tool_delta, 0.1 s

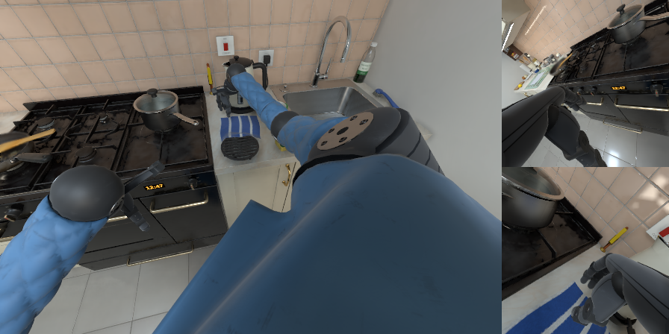R -116 477 752, 0 100 0, -49 0 87, 44, tips 17 15 124, 26 75 125, 6 76 125, -15 76 121. L -285 398 202, 0 100 0, 84 0 -54, 96, tips 17 13 122, 29 -106 123, 6 -107 125, -18 -107 121. Camera 1458, 0 76 65, 100 0 0

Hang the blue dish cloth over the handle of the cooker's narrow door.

R499506517500500500488t500508500i500496500m500496500r500495500 L500500500500500500500
